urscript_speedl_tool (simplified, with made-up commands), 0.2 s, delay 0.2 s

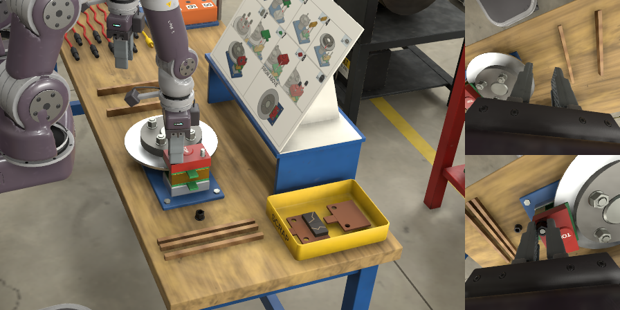R -65 956 1300, 0 100 0, -15 0 99, 16. L -198 880 1553, 0 100 0, 16 0 99, 31. Base. Camera 1070, 3 59 81, 100 -6 0

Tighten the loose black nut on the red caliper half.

right: speedl(in_tool([0.000, 0.000, 0.000, 0.04, -0.01, 1.37]), a=5)
right: rq_move(255)
left: speedl(in_tool([0.000, 0.000, 0.000, 0.00, 0.00, 0.00]), a=5)
left: rq_move(170)
set_base([0.000, 0.000, 0.00])
